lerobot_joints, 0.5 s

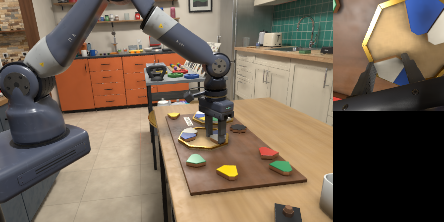R joints 59 55 71 0 54 155, 339 -455 37, 0 0 -100, 55 84 0, 48. Torso joints 492. Base. Camera -330 -664 348, 83 47 -30, 48 -88 -5
{"j1.pos": 58.5, "j2.pos": 54.5, "j3.pos": 71.5, "j4.pos": 0.0, "j5.pos": 54.0, "j6.pos": 154.6, "grip.pos": 43, "t1.pos": 491.7, "forward.pos": 0.0, "left.pos": 0.0, "turn_left.pos": 0.0}

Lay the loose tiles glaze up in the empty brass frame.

{"j1.pos": 58.6, "j2.pos": 54.5, "j3.pos": 71.6, "j4.pos": 0.0, "j5.pos": 53.9, "j6.pos": 154.6, "grip.pos": 57, "t1.pos": 491.6, "forward.pos": 0.0, "left.pos": 0.0, "turn_left.pos": 0.0}
